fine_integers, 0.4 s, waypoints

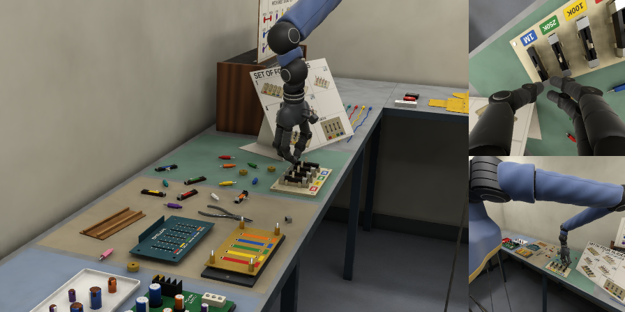R 414 -624 908, -10 -19 -98, 86 48 -18, 6, tips 0 -16 177, 15 14 178, -15 11 177. Base. Camera 902 998 1465, -18 -93 -32, -98 18 2
41417,-62410,90783,15611,26931,-3368,637,0,-1648,17669,1517,1411,17808,-1517,1068,17684,0,0,0

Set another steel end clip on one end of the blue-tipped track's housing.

41240,-62685,90584,15604,26943,-3150,0,0,-1095,17520,1517,708,17608,-1517,917,17684,3,1,3
